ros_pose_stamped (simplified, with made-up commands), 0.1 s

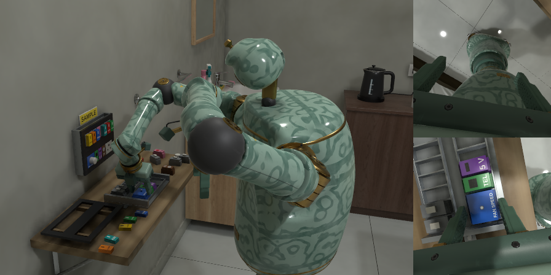R 427 -273 898, -18 -38 -91, -91 40 1, 51. L 279 122 1112, 0 0 -100, 0 -100 0, 110. Base. Camera 409 1041 1567, -14 -93 -35, -99 15 2
right_pose: {position: {x: 0.4274, y: -0.2729, z: 0.8977}, orientation: {x: 0.534, y: -0.818, z: 0.113, w: 0.183}}
right_gripper: {position: 0.0506}
left_pose: {position: {x: 0.2785, y: 0.1219, z: 1.1124}, orientation: {x: -1.000, y: 0.000, z: 0.000, w: 0.000}}
left_gripper: {position: 0.1100}
base: {forward: 0.0000, left: 0.0000, turn_left: 0.000}

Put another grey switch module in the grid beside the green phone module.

right_pose: {position: {x: 0.4266, y: -0.2768, z: 0.9123}, orientation: {x: 0.535, y: -0.818, z: 0.111, w: 0.180}}
left_pose: {position: {x: 0.2784, y: 0.1218, z: 1.1124}, orientation: {x: -1.000, y: 0.000, z: 0.000, w: 0.000}}
base: {forward: -0.0001, left: -0.0001, turn_left: 0.000}
